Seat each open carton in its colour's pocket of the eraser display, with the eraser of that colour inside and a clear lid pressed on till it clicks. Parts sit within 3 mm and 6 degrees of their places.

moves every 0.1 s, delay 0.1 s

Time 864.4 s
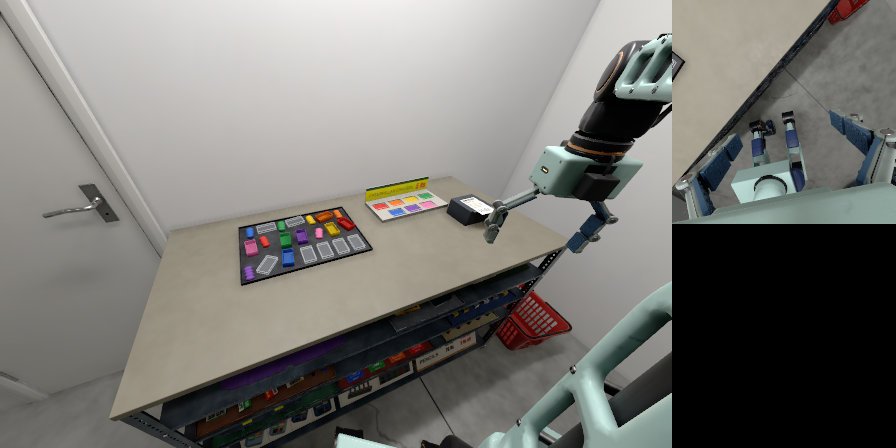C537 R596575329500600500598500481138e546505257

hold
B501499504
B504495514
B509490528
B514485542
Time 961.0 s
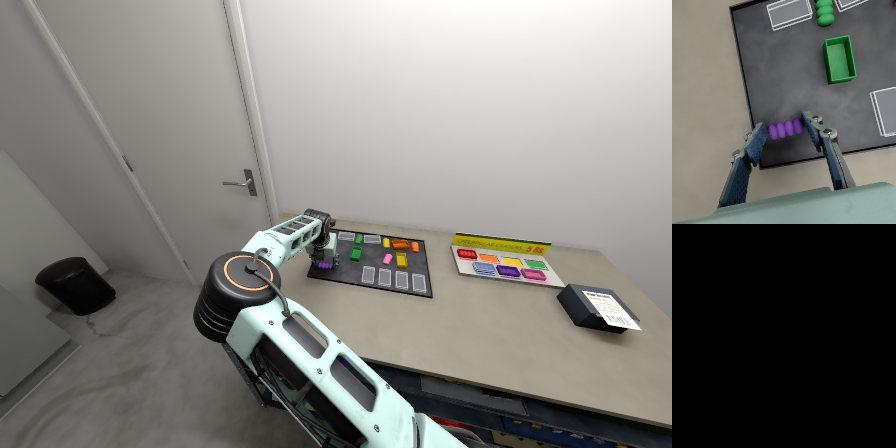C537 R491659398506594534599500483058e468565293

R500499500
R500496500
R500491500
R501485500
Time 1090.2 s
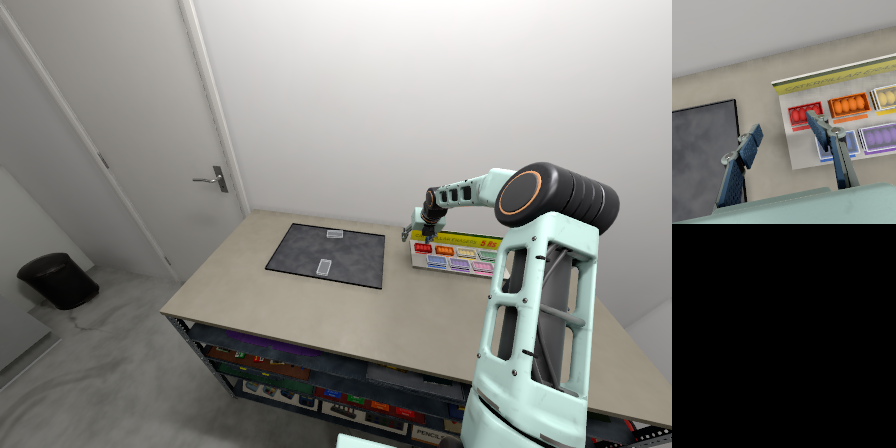C537 R573646419506590543599500486078e565540313

R434500525503498499500
R433499525503498499500
R434500524503499500500e464513515
R435501524503499500500
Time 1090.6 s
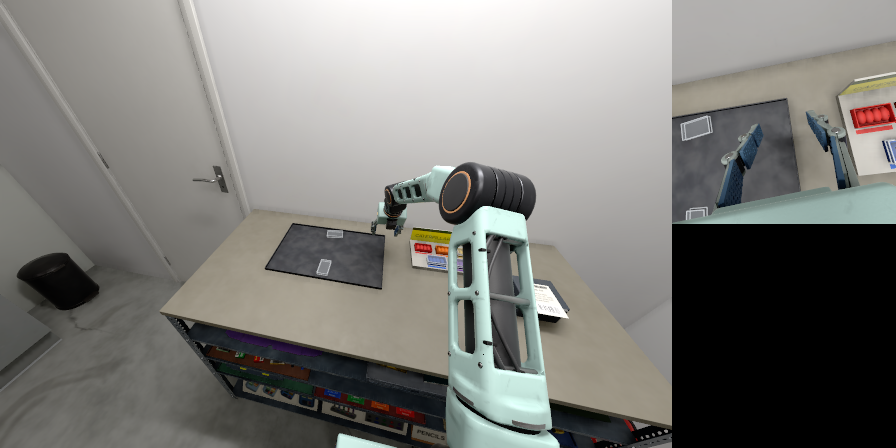C537 R545646430505589546599500489078e548544320

R434500525504498500500
R434501525504498500500
R440505523503498500500
R445509520503498500500
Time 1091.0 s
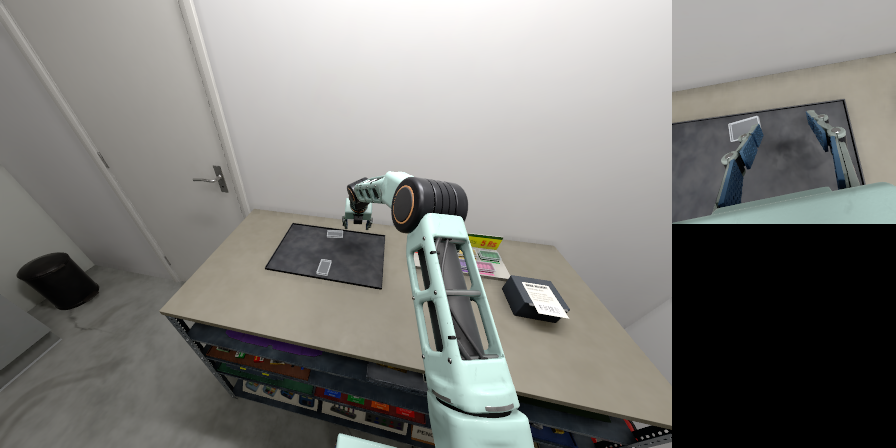C537 R516646440504586550600500491078e531555327

R459511515
R471511511
R486510507
R496507503
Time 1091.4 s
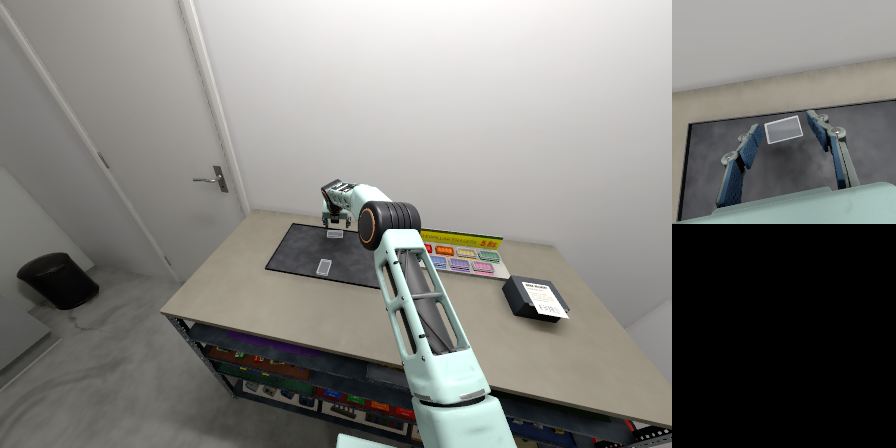C537 R500651446504585552600500492078e523566330

R500502500
R500500500
R500500500501500500500
hold
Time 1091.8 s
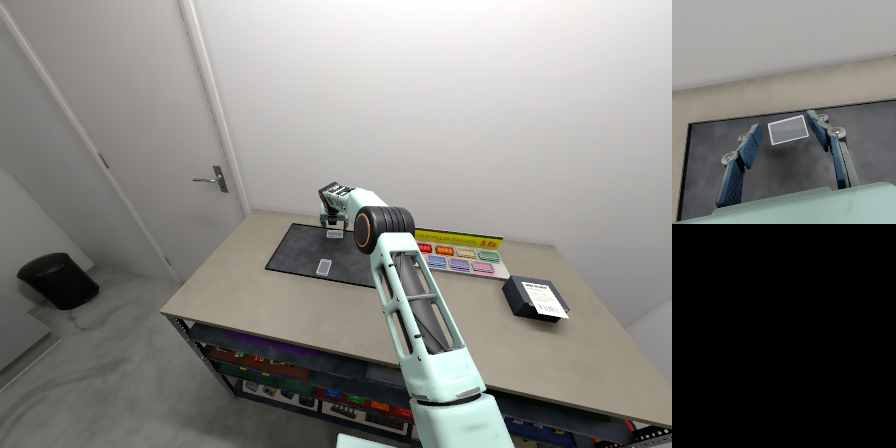C537 R499652447504585552600500492078e523566330

hold
R501507501
R501513501500499500500
R501516500
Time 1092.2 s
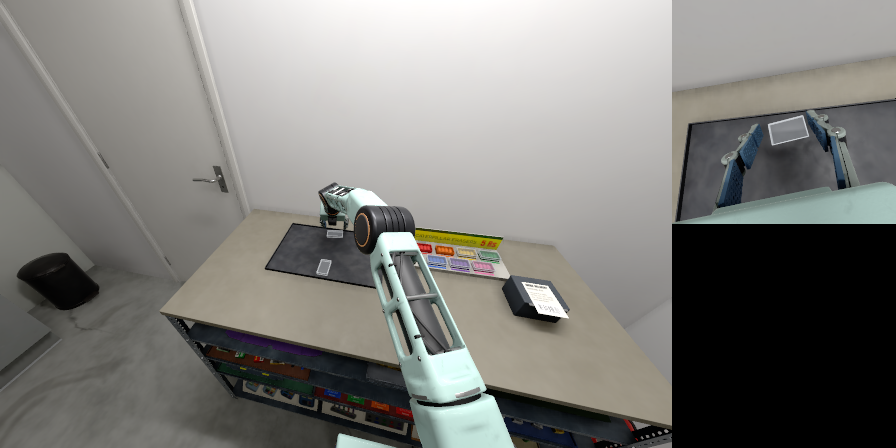C537 R500654447504585553600500493078e523567330

R501513500
R500509500
R499505500500500500492
hold
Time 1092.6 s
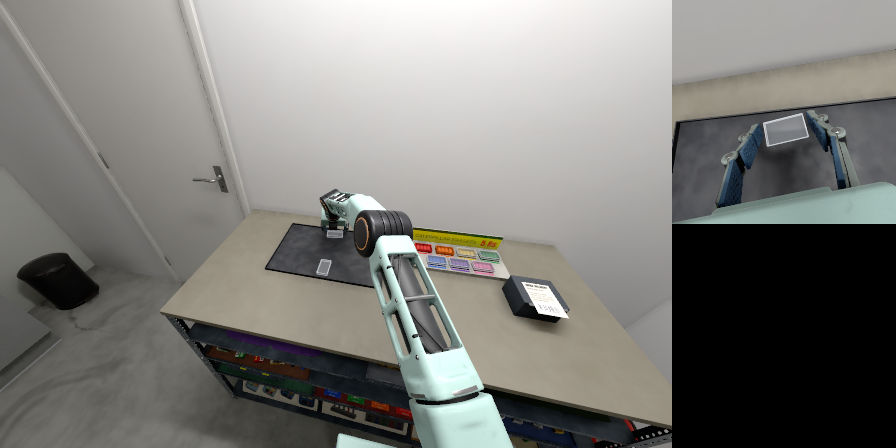C537 R500659447504585553600500493078e522569331

R500501500
hold
R500500500
R500496500500500500497
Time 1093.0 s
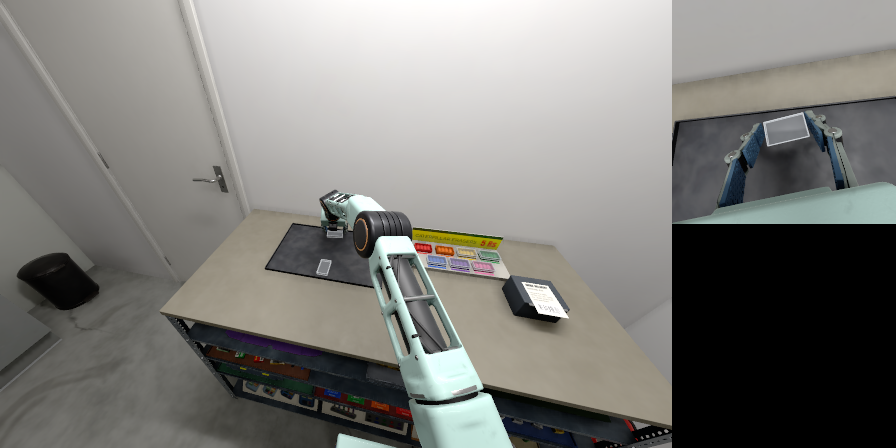C537 R500659447504585553600500493072e522569331

R500491500
R501485500
R504481499
R513479496500501500500
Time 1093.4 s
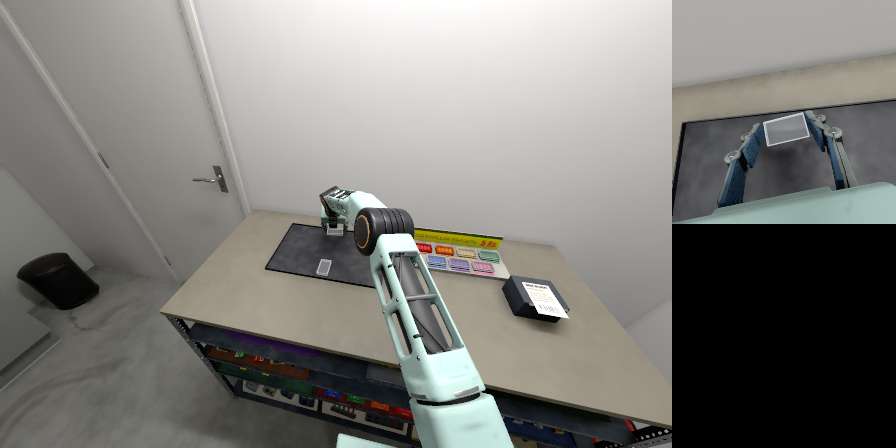C537 R500653446504585553600500493071e523566330

R523480493
R538484489500501500500
R550489485499502500500e532470489
R558494483499502500500
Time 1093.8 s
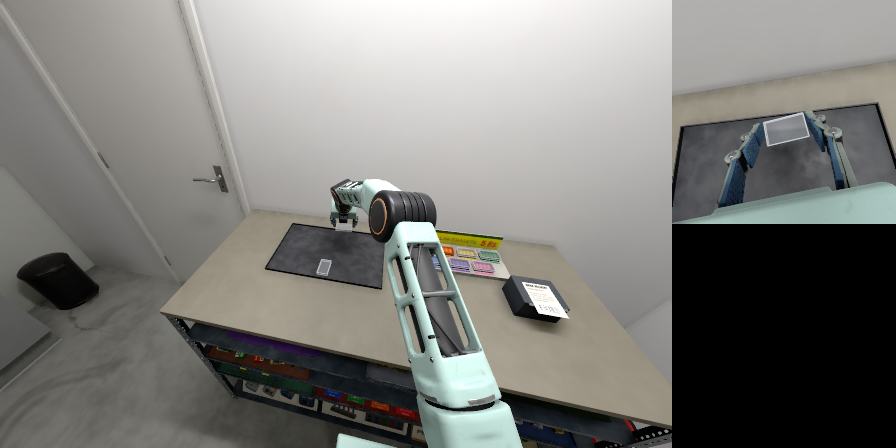C537 R516646442505585553600500491071e532553326

R562498482500502500500
R563501481500503501500
R563501481499503500500
R564500481499503500500
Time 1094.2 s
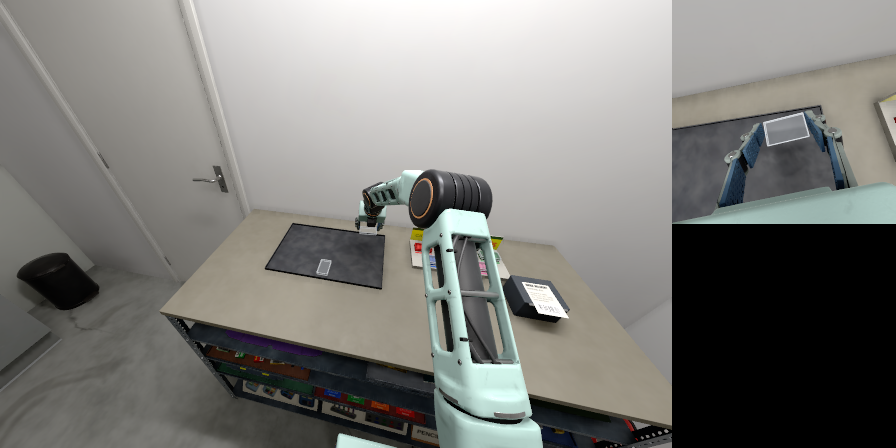C537 R543646434506585553599500487071e547544320

R562500481
R563500481499503500500
R563501482499503500500
R560502483500502500500
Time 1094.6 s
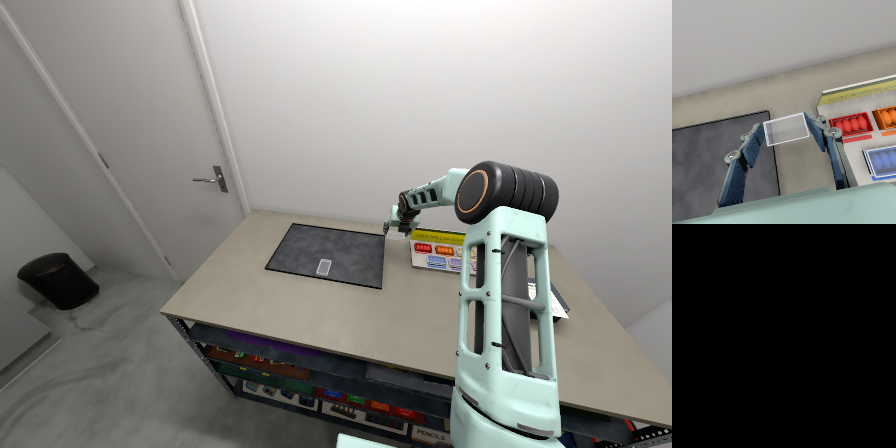C537 R570646426508585552599501484071e563540314

R557503484500502500500e536501486
R545505486500502500500e529503489
R532506490500502500500
R518507495
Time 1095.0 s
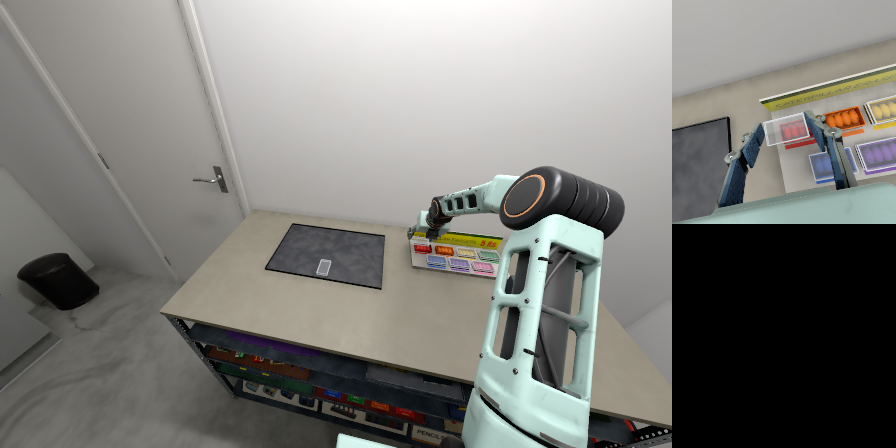C537 R590648420509585552598501481071e575541309

R507507498
R502506500
R500504500
hold
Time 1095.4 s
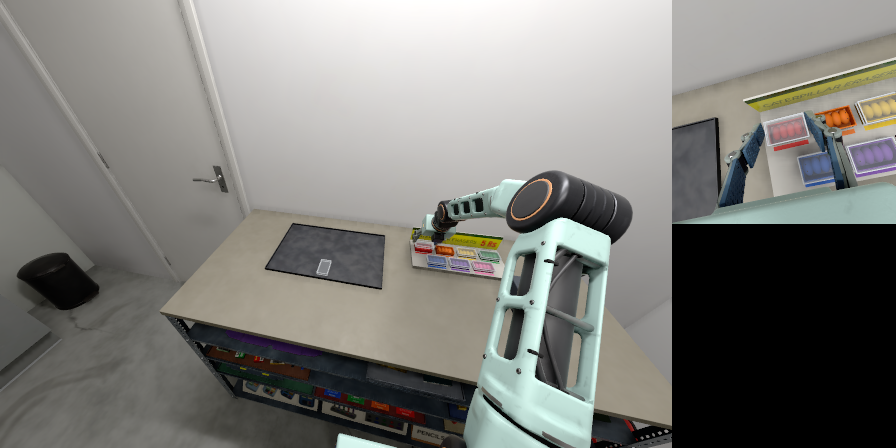C537 R592650419509585552598501481071e576542309

hold
hold
R500502500
R500504499
R500505499
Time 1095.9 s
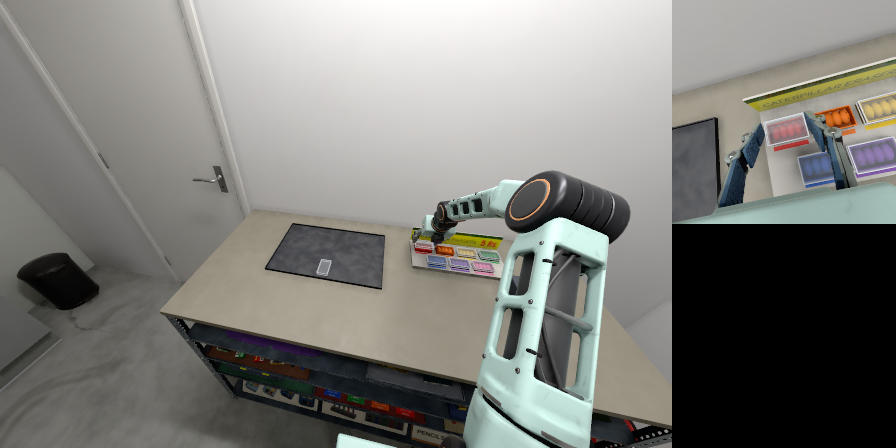C537 R592651419509585552598501481071e576543310

R500504499
hold
hold
hold
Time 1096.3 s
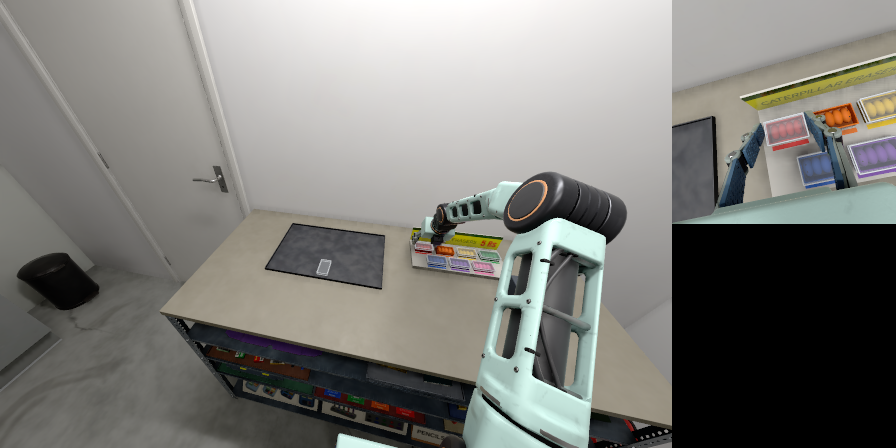C537 R592652419509585552598501481071e576543310

R500500500500500500504
hold
hold
hold
R500498501
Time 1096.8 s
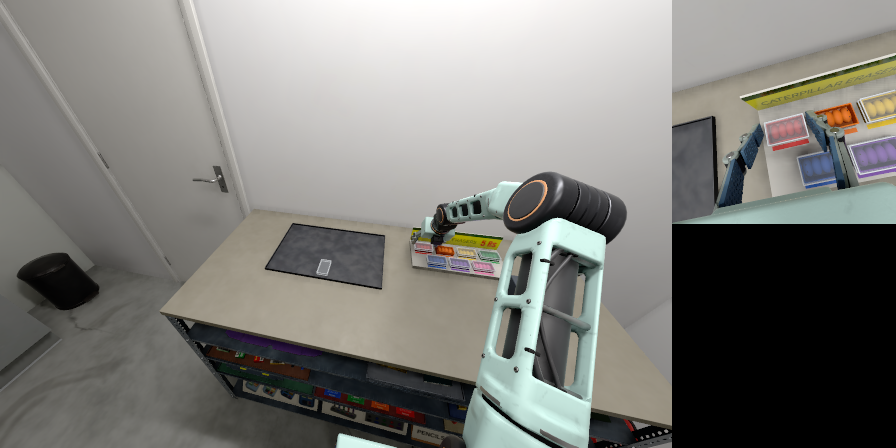C537 R592652419509585552598501481076e576543310

R500494501
R500493501
hold
hold
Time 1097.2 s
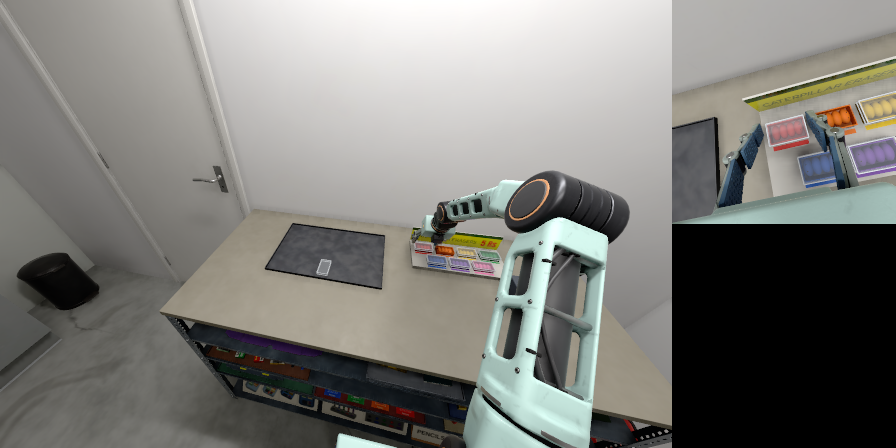C537 R592650419510585552598501481076e576542310

hold
R500500500500500500466
hold
hold
hold
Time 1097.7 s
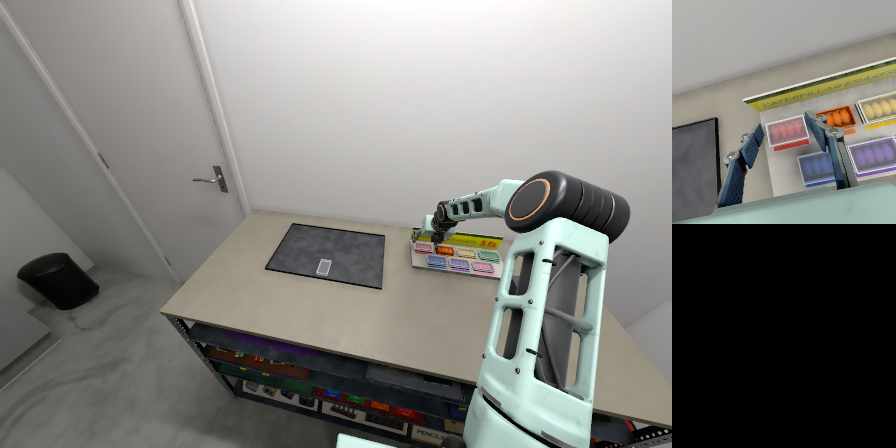C537 R592650419509585552598501481064e576542310

hold
hold
R500502500
R500506500
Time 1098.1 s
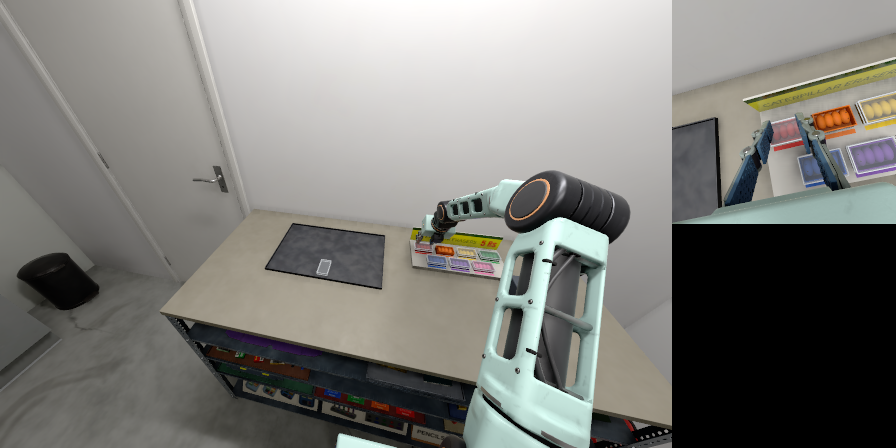C537 R592651419509585552598501481042e576543310

R500510501
R500512500
R500515499
R500519499
